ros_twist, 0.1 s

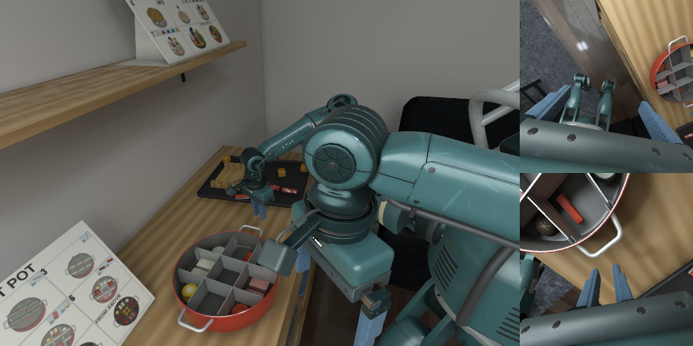R 281 -562 117, -5 -2 -100, 26 -97 0, 21. L 413 -52 402, 0 0 -100, 0 -100 0, 110. Base. Camera 574 121 725, -35 -78 -52, -90 44 -6

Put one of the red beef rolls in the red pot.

right_twist: {linear: {x: -0.160, y: -0.134, z: -0.020}, angular: {x: 0.04, y: -0.06, z: -0.71}}
right_gripper: {position: 0.021}
left_twist: {linear: {x: 0.000, y: 0.000, z: 0.000}, angular: {x: 0.00, y: 0.00, z: 0.00}}
left_gripper: {position: 0.110}
cmd_vel: {linear: {x: 0.000, y: 0.000}, angular: {z: 0.00}}
